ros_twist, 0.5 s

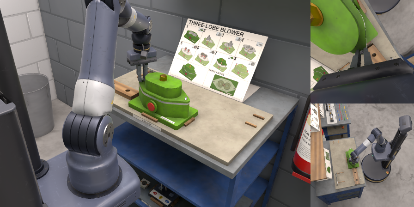R 471 242 130, 1 1 -100, -94 33 0, 12. Base. Camera -256 -579 685, 59 61 -53, 72 -70 0

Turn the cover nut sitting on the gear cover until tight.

twist: {linear: {x: 0.001, y: 0.000, z: -0.001}, angular: {x: 0.00, y: 0.03, z: -2.18}}
gripper: {position: 0.000}
cmd_vel: {linear: {x: 0.000, y: 0.000}, angular: {z: 0.000}}
